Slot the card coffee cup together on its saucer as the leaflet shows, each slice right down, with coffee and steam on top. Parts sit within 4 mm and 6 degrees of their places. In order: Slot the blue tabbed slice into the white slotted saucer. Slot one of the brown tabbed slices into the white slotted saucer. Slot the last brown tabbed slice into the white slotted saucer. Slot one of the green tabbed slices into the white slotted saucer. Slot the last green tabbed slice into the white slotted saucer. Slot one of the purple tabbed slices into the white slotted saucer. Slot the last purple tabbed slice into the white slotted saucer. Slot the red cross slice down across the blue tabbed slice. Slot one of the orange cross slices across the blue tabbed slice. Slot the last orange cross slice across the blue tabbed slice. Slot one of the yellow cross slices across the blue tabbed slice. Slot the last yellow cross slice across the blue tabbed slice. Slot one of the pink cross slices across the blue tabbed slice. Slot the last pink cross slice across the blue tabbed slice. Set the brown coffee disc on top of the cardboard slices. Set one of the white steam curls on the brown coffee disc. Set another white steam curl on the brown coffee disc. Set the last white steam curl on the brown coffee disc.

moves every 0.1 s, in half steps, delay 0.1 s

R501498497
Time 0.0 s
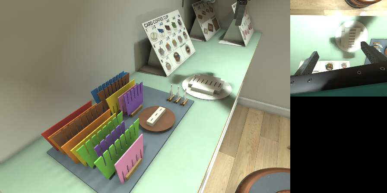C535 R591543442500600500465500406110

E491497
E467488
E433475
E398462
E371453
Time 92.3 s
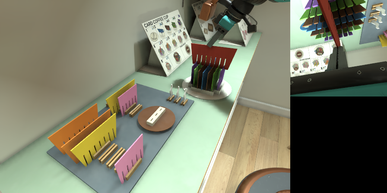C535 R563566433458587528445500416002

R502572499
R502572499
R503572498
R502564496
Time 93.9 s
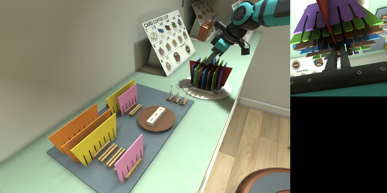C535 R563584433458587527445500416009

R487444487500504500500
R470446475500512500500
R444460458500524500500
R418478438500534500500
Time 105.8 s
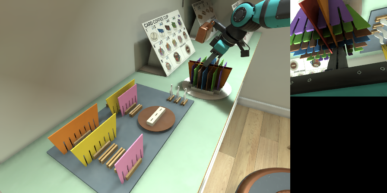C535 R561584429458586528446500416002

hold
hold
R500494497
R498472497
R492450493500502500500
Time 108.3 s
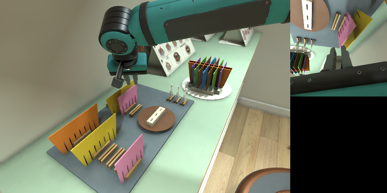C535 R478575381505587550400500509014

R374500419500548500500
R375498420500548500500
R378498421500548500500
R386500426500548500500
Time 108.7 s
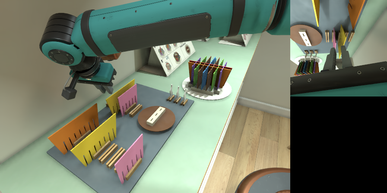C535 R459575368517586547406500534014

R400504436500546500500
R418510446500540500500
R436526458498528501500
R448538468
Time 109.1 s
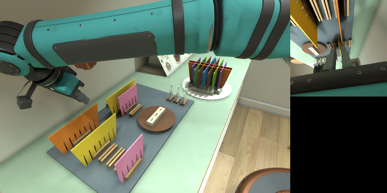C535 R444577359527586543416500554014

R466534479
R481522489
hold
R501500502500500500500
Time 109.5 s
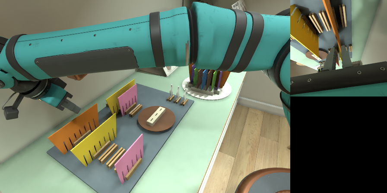C535 R440581356528587541417500556014

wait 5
R504496505
hold
hold
hold
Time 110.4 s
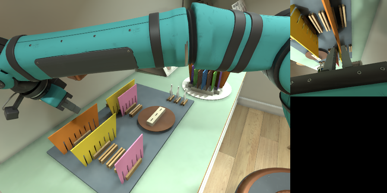C535 R440581357528586542417500556014

hold
R503512500
R503528500
R503538500
R504538502
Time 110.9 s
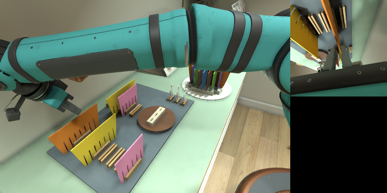C535 R440584357528586542417500556014

R504526502
hold
R503504500
R503500500500500500486
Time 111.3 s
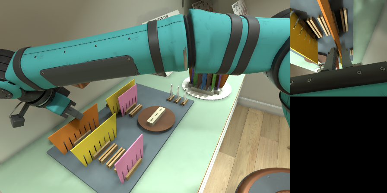C535 R440588357528586542417500556014

hold
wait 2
R503494500
R503472500
R501444502
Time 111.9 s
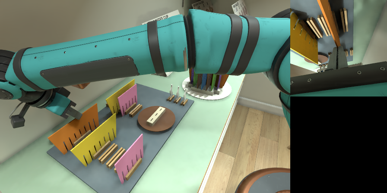C535 R440588357528586542417500556002

R501404502
R503376503
R505358503
R513356507
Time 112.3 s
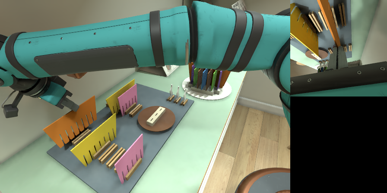C535 R440575357528586542417500556002

R535376521500494500500
R557402536500486500500
R581436553500474500500
R597462564500462500500
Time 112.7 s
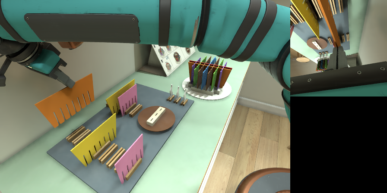C535 R445557360527587542415500553002

R610480573500456500500
R618490578500454500500
R623494580501456502500
R624496582501456502500
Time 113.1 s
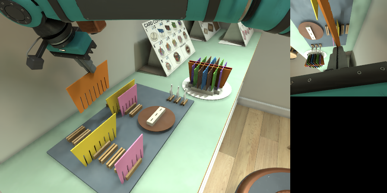C535 R461554371517587547406501533002

R625498580501456502500
R625498579500456500500
R624498579500456500500
R624496579500456500500
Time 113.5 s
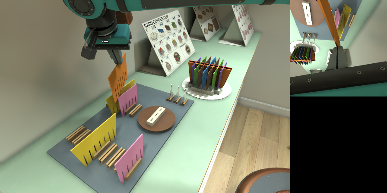C535 R479554383505587550401500510002

R626496579500456500500
R625496578500456502500
R625496577502456502500
R625496576502456502500
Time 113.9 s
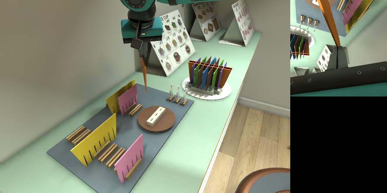C535 R498554395494587549401500487002

R625496576502456500500
R625496575502456500500
R626496576500456500500
R625496576500456500500
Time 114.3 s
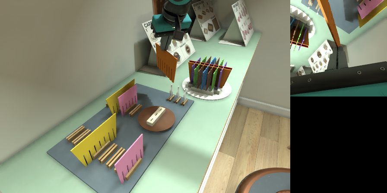C535 R517554407482587546407500464002

R625498574500456500500
R625498575502456501500
R627498574502456501500
R626496574503456499500
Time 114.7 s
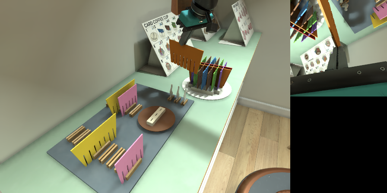C535 R535554419471587540418499443002

R620496571503454499500
R612496566503454499500
R598498557502456501500
R585504546500462500500
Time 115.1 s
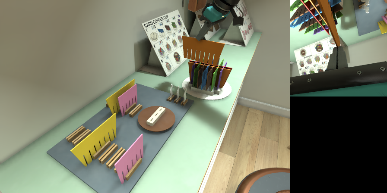C535 R553554430462587533434500425002

R572514541500474500500
R563524535
R544522525
R526514513
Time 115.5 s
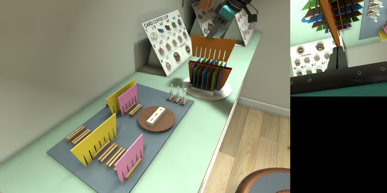C535 R564556436458586527445499416002

hold
hold
hold
hold
hold
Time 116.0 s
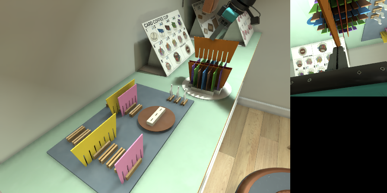C535 R566558438458587527445500416002

R501498494
hold
R501498494
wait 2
R500506497
R499514498
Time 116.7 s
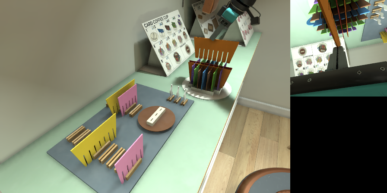C535 R566558437458587527445500416002

R499528498
R499540498
R500552497
R500562497
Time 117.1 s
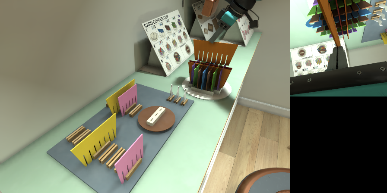C535 R566562437458587527445500416002

R502570499
R502572499
R502572499
R502570496
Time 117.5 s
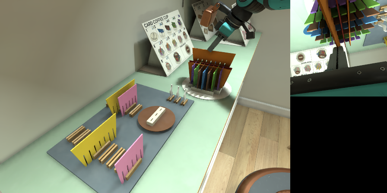C535 R566573437458587527445500416002

R502562496
R502550496
hold
R502514499
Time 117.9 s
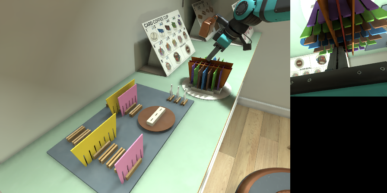C535 R566583437458587527445500416002

hold
hold
R500500497502500499514
R500500497502500499508
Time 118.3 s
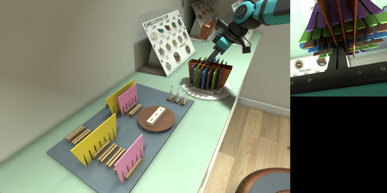C535 R566584437458586527445500416005

R500494497
R499472496
R494448492
R478442479500508500500
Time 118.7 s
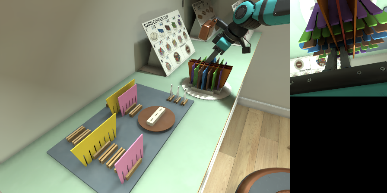C535 R566583437458586528445500416009

R460450463500518500500
R434470440500530500500
R412482423500538500500
R397492410500544500500
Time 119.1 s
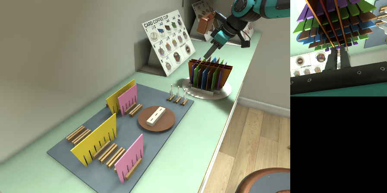C535 R559576432461587531437500422009

R389494404500548500505
R387496401502548501500
R387498400500548503500
R388498401501548503500
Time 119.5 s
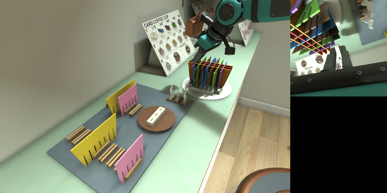C535 R543575418471587540420501440014

R389498400499548502500
R388498401499548502500
R388496400499548502500
R387498399499548502500
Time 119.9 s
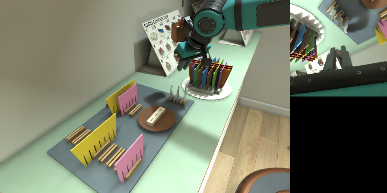C535 R526575403481587546408501461014

R387498399499550502500
R389498398500550500500
R388498398500550500500
R390498399500548500500
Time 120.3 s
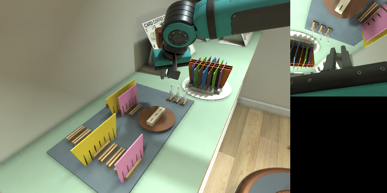C535 R508575388493586550401500487014

R389498399500548500500
R389500398498548500500
R390500398498548500500
R388500398498548500500
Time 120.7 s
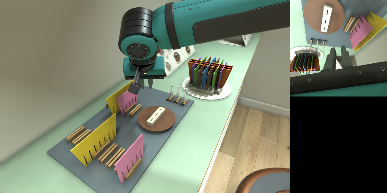C535 R491575372506586550401500512014

R390498397498548500500
R393500399498550501500
R396500403498550501500
R411504416497546499500
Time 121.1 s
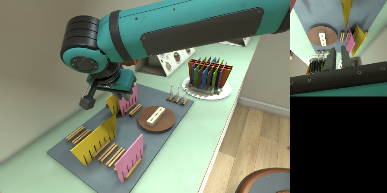C535 R474575357518586547407499537014

R425510429497540499500
R443526446497528499500
R454540459
R471536475
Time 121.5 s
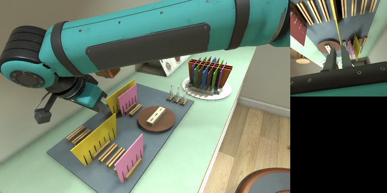C535 R462577345527586542416500555014

hold
R496508495
hold
R503498500500500500500
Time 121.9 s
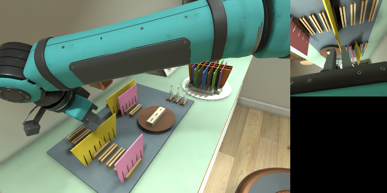C535 R459581343528587541417500556014

hold
R501500502
R501512502
R503528503
R504538502
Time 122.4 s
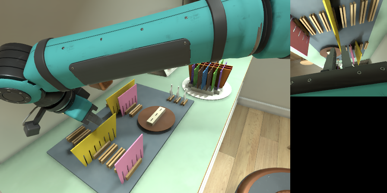C535 R459582343528586542417500556014

R504538502
R503526500
hold
R503504500
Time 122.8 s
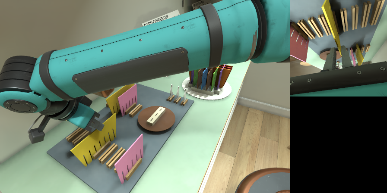C535 R459588343528586542417500556014

R503500500500500500486
hold
hold
hold
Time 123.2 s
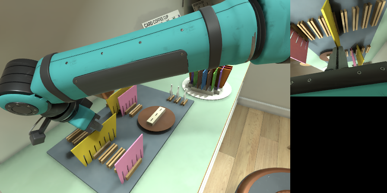C535 R459588343528586542417500556002

R501494502
R501472502
R501442502
R504402502
R504372502
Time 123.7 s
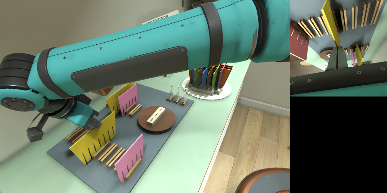C535 R459582343528586542417500556002

R508354504
R514352511
R531376526500492500500
R551406544500482500500
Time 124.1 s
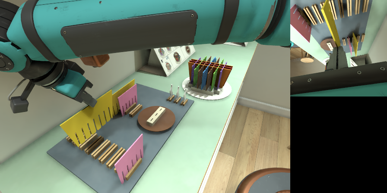C535 R461561344528587541417500556002

R572440560500468500500
R586466573500458500500
R600482584500452500500
R608492591501448502500
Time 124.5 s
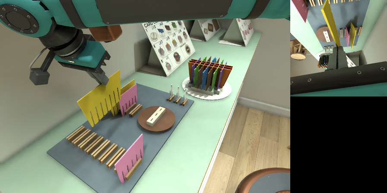C535 R472554354520587546408501539002

R614494595501448502500
R616496597501446502500
R617496598501446502500
R617498595502446499500
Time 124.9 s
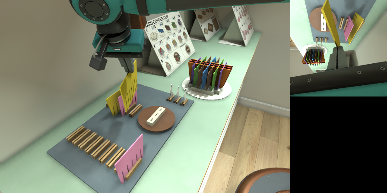C535 R489554369506587549401500512002

R616498596502446500500
R616498595502448500500
R616498595500448502500
R618496593500448502500
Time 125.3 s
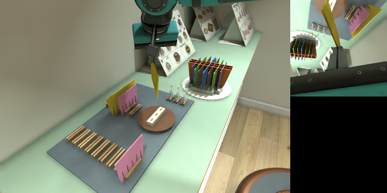C535 R506554383493587549401501484002

R618496593500446502500
R618496592502446500500
R617496593502448500500
R617496591502448501500
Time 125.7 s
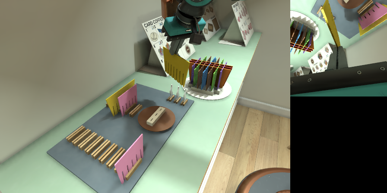C535 R524554397479587544410500457002

R617498591502448501500
R618496589502448501500
R611498585502448501500
R601496576502448501500
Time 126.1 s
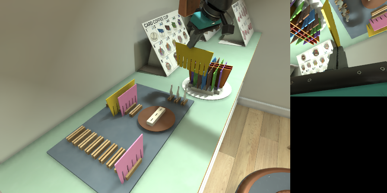C535 R541554411467587537425500434002

R586500566502452501500
R572504554503458500500
R563514547501470499500
R556524541
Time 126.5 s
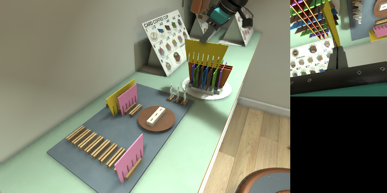C535 R553554421459586529443500418002

R543522529
R525514516500498500500
hold
hold
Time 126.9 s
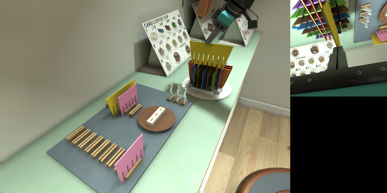C535 R558558424458587527445500416002

hold
R503506498
R503516498
R503530498
R502540499
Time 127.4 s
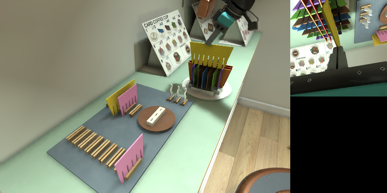C535 R558560424458587527445500416002

R502552499
R502562499
R503568498
R503572498
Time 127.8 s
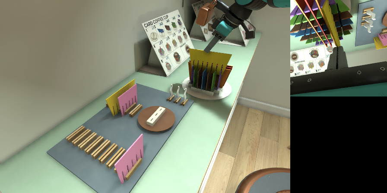C535 R558569425458587527445500416002

R503572498
R502572499
R502564499
R502550499
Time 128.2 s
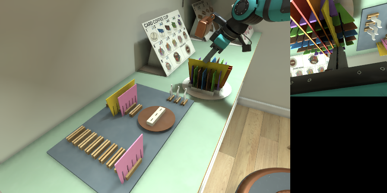C535 R558580425458587527445500416002

R500530497
hold
R500504497
hold
